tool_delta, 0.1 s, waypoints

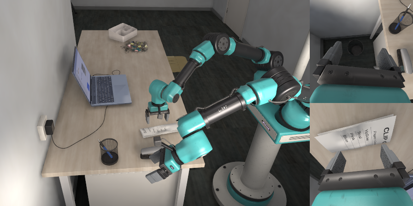R 51 898 1133, -1 100 0, -96 -1 -27, 94. L 26 755 664, -77 64 0, 10 12 99, 94. Camera 965, 3 57 82, 100 -4 0

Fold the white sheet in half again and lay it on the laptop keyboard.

R500501500500500500500 L500500500499500501500
